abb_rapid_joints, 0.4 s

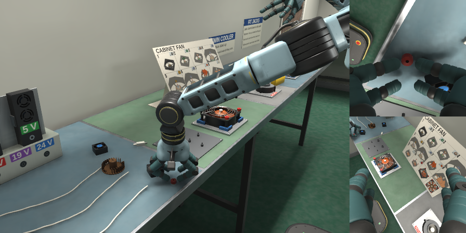R joints 48 75 -23 135 97 -62 89, 432 -145 387, 50 63 -60, 82 -56 9, 112, tips 19 -66 131, 19 66 131, -19 66 131, -19 -66 131. L joints 59 76 -91 62 -72 57 12, 413 571 3, 7 -12 -99, 84 55 0, 17, tips 19 17 109, 19 -17 109, -19 -17 109, -19 17 109. Torso joints 782. Base. Camera 25 1089 462, 55 -74 -39, -80 -60 0
T_ROB_R: MoveAbsJ [48.2,75.0,-23.4,135.3,96.9,-62.1,89.1], vmax, fine, tool0;
T_ROB_R: g_MoveTo 111.7;
T_ROB_R: Set_thumb [18.6,-65.9,131.2];
T_ROB_R: Set_index [18.6,65.7,131.2];
T_ROB_R: Set_middle [-18.6,65.7,131.2];
T_ROB_R: Set_ring [-18.6,-65.7,131.2];
T_ROB_L: MoveAbsJ [59.2,76.1,-90.9,61.9,-71.8,57.5,11.6], vmax, fine, tool0;
T_ROB_L: g_MoveTo 17.3;
T_ROB_L: Set_thumb [18.6,16.6,108.6];
T_ROB_L: Set_index [18.6,-17.0,109.0];
T_ROB_L: Set_middle [-18.6,-17.0,109.0];
T_ROB_L: Set_ring [-18.6,17.1,108.7];
Set_torso [782.4];
Set_base [0.0,0.0,0.0];

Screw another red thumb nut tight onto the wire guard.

T_ROB_R: MoveAbsJ [48.2,74.9,-23.4,135.3,96.8,-62.1,89.1], vmax, fine, tool0;
T_ROB_L: MoveAbsJ [59.2,76.4,-91.0,62.5,-72.0,57.1,13.1], vmax, fine, tool0;
T_ROB_L: g_MoveTo 3.0;
T_ROB_L: Set_thumb [18.6,8.8,108.6];
T_ROB_L: Set_index [18.6,-8.9,109.0];
T_ROB_L: Set_middle [-18.6,-8.9,109.0];
T_ROB_L: Set_ring [-18.6,9.1,108.7];
